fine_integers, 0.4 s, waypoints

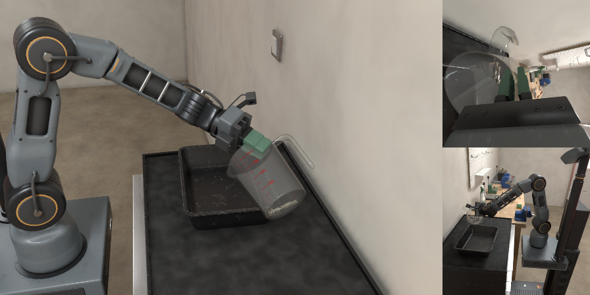R 549 -18 217, 70 -65 -28, 3 -36 93, 10. Camera 323 -726 662, 16 84 -51, 98 -19 0
54928,-1781,21747,18412,5438,7342,962

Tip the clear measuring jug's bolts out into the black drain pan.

53790,2668,20360,15595,7630,7126,17
